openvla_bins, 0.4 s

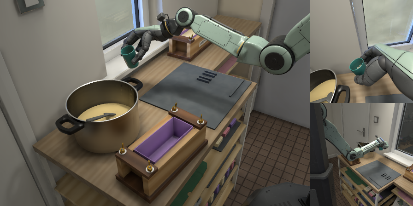R -97 -182 1104, -56 82 12, -59 -50 63, 44, tips 19 21 149, 30 84 150, 8 84 150, -13 52 68. Base. Camera 703, -4 -80 -60

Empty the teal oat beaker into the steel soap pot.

122 115 98 135 97 82 64 129 129 128 128 128 128 128 128 128 128 128 128 128 128 128
